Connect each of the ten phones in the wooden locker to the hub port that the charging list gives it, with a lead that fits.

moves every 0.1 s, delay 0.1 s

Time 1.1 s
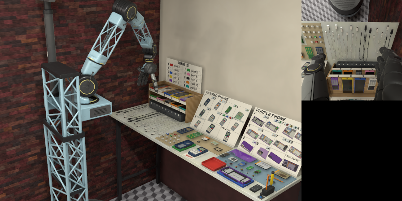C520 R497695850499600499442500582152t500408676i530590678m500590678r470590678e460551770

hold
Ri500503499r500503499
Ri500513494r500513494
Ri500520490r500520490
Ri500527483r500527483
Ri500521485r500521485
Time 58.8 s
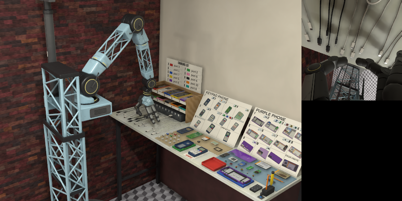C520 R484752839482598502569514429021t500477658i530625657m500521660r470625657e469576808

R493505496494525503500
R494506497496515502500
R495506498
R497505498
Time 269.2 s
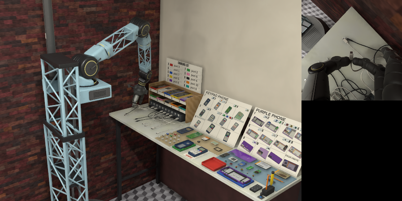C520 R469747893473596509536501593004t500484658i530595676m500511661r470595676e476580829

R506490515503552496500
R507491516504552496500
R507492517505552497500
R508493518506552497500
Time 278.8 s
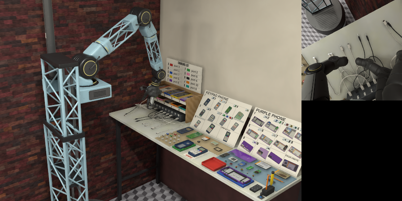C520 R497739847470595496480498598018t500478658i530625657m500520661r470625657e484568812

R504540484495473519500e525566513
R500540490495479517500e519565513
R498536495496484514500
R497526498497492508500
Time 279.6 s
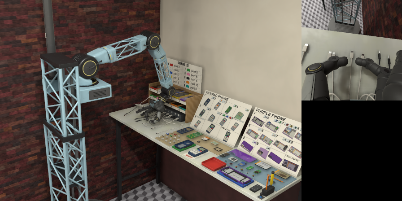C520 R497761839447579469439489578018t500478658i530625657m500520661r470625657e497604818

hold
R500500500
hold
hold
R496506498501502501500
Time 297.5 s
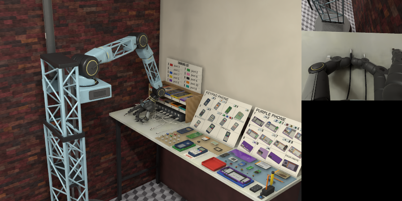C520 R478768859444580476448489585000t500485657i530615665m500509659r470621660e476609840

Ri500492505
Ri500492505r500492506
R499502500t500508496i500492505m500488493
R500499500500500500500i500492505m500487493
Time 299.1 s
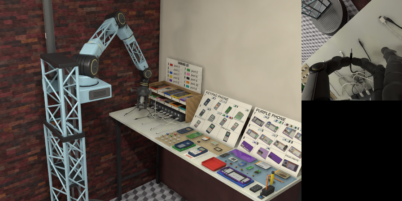C520 R484743863495599485519516597000t500486658i530594676m500508660r470595676e432575851

R515487512511543475500e451493507
R516490512515544478500e461497505
R517493512518544481500
R517496511520542485500
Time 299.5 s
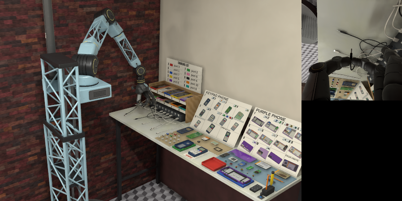C520 R491738868521598497572487568000t500486658i530595676m500508660r470595676e417573853

R515498509518535489500
R513499506515528493500
R509500506513523495500
R509499507513521496500e552484478
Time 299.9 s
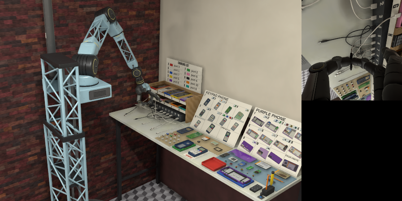C520 R496738871533594506590466528000t500486658i530595676m500508660r470595676e423570850

R510500506513520497500e560485474
R510499506513519498500e557489475
R508500506513518499500e545495481
R507500507513518499500e536498485
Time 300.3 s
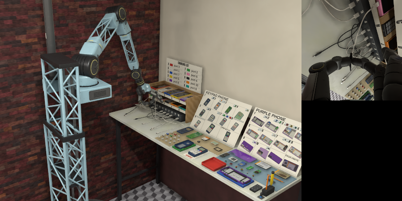C520 R500738874540591512592460496000t500486658i530595676m500508660r470595676e443566841

R509501506514519499500m500487493e538502483
R511501507517521500500t500509495m500488494e546504478
R513502507519523501500t500510494m500487493e550507476
R513502508520525502500t500510493m500485491e549510477
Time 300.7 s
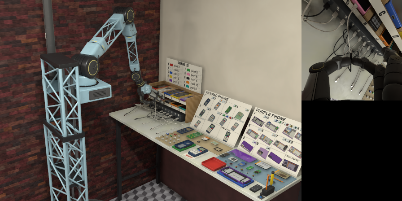C520 R504738877545587519585464462000t500486658i530595676m500509661r470595676e458567834

R514504510522527503500
R517505511525530504500
R521506513524528505500
R525508516521523505500
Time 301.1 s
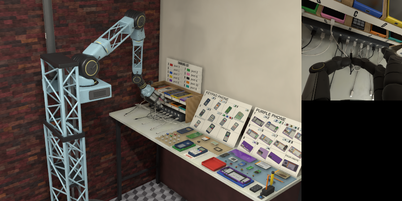C520 R510740880550583525566482427000t500486658i530595676m500509661r470595676e472572827

R527509520514514503500
R528511521
R522509517
R514504511
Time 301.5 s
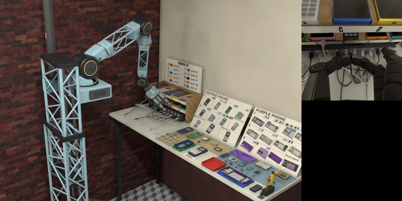C520 R522744889552580529553496415000t500486658i530595676m500509661r470595676e484582823

R506501505
R504499503t500507495i500499500m500489494
Rt500505496m500493496r500499501
hold
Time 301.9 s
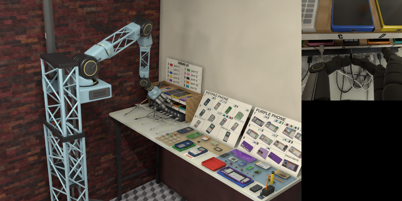C520 R524744891552580529553496415000t500486658i530594676m500509661r470595676e484583823

R501500500
Ri500501500m500493497
hold
hold
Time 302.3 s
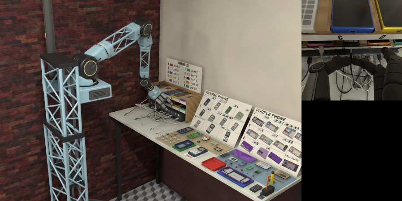C520 R524744891552580529553496415000t500486658i530594676m500509661r470594677e484583823

hold
hold
hold
hold
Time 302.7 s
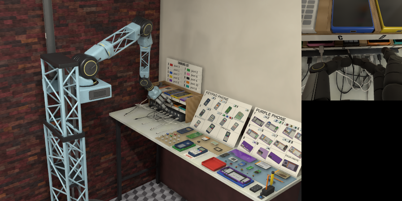C520 R524744891552580529553496415000t500488656i530595676m500509662r470594677e484583823

Rt500503499m500492494r500501499
R500499500500502500500
R501499501500506500500
R502499502500509500500
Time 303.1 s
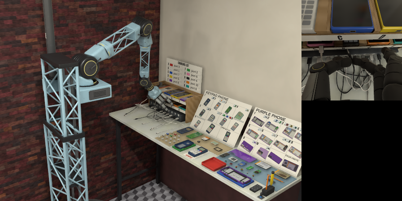C520 R524744891553580529552496415000t500488655i530595676m500509662r470594676e484583823

R503499501500510500500t500502500m500490493
R503499500500508500500t500503500m500489492
Rt500504499m500487491
Rm500488491
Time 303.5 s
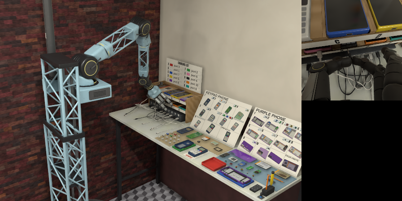C520 R525744891556580522541497409000t500488656i530594676m500509662r470595676e481583827

Rt500501500i500499500m500491493r500499501
Rm500490493
Rt500501501
Ri500501500
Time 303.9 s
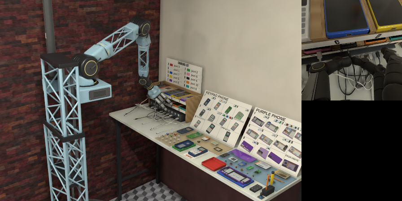C520 R525744891556580522541497409000t500488656i530593676m500509662r470594677e481583827

hold
R501501499
R503502499
R505504499
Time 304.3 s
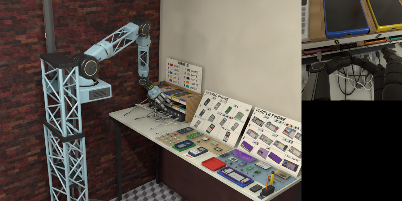C520 R526744891556580522541497409000t500486658i530595676m500509662r470594677e481584827

R505504499
hold
hold
Rt500505497m500492495r500501499
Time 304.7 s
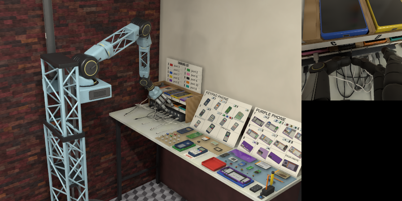C520 R527745891556580522541497409000t500485659i530595676m500508661r470594677e482585827

hold
hold
R499500501
R498500502
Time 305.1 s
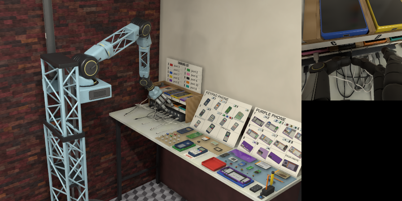C520 R527745891556580522541497409000t500485659i530595676m500508661r470595676e482585827

R497500503
R497500503
R497501503
R497501503
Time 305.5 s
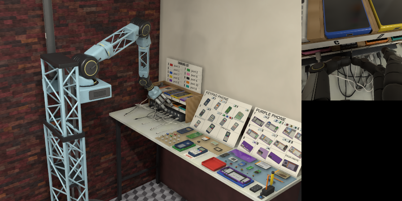C520 R526745892556580522541497409000t500485659i530595676m500508661r470595676e481585828

hold
hold
hold
R501500500500497500500
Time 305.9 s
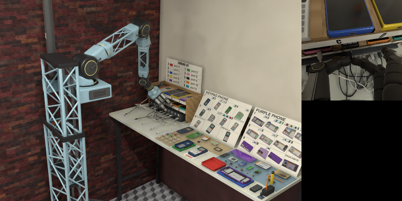C520 R525745892556580522541497409000t500485659i530595676m500508661r470595676e480585828

R501500500500493500500
R501500499500491500500
R501500498500491500500
R501500499500494500500t500506496
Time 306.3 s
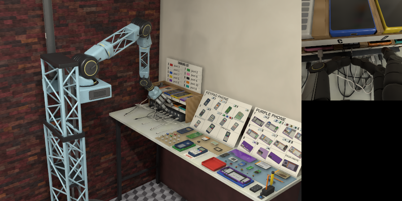C520 R526745892553580528550496414000t500485659i530595676m500508661r470595676e483585825

Rm500493496
hold
hold
hold
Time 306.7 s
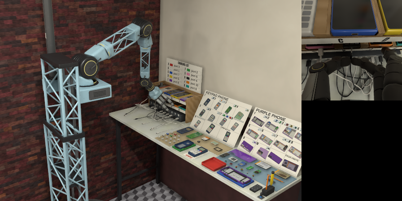C520 R526745892553580529552496415000t500485659i530595676m500508661r470595676e484585825

R501500500
hold
R502500501
R502499501
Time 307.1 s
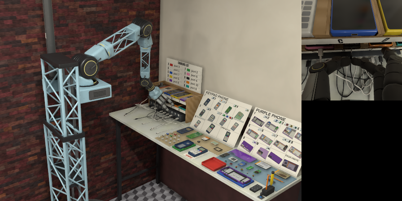C520 R526745893553580529552496415000t500486658i530595676m500508661r470595676e484585825

hold
hold
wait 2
R501499500
R501499501
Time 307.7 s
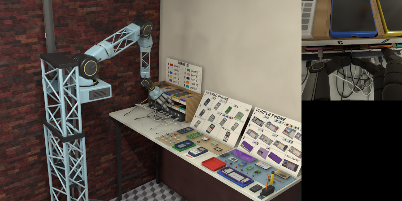C520 R526745893553580529552496415000t500486658i530595676m500508661r470595676e484585825

R502498501
R502498501
R502497501t500507496m500492496
R502497501t500507495m500490495
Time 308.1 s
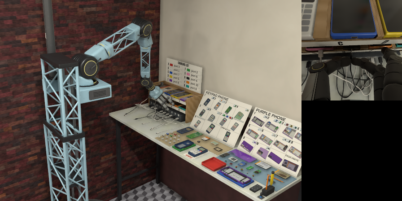C520 R527745893553580529552496415000t500486658i530595676m500508661r470595676e483584825

R502497501t500508495m500489494
R502497501t500509494m500487493
R502498501t500510493m500486491
Rm500485491
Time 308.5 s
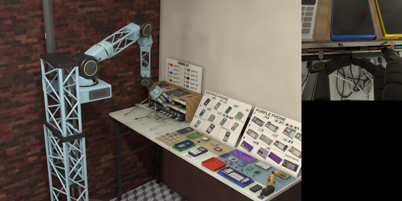C520 R527744893553580529552496415000t500486658i530595676m500509661r470595676e483583824

hold
hold
Rt500514491i500501500m500479486r500501500
R502499501t500515489m500477484
R503499501t500516489m500476484r500500501
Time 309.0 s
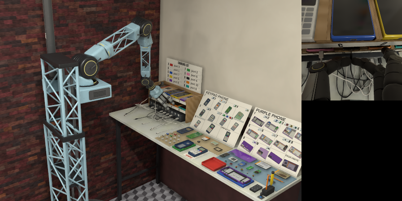C520 R527744893553580529552496415000t500486658i530595676m500509661r470596676e483583825

R504499502i500499500
R505499503
R505499503r500500499
R505499503
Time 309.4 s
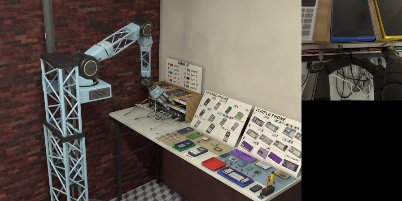C520 R528744893553580529552496415000t500486658i530594676m500509661r470595677e483584825

R506499504r500500499
R507499505
R508499506
R508499506
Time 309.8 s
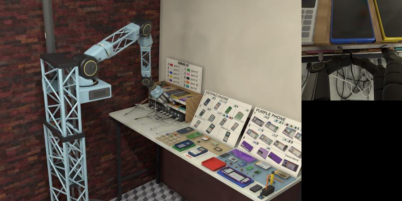C520 R528743894552580529552496415000t500487658i530594676m500509661r470595676e483584825

R508500506
R508500506
hold
Rt500515491m500474482r500500501
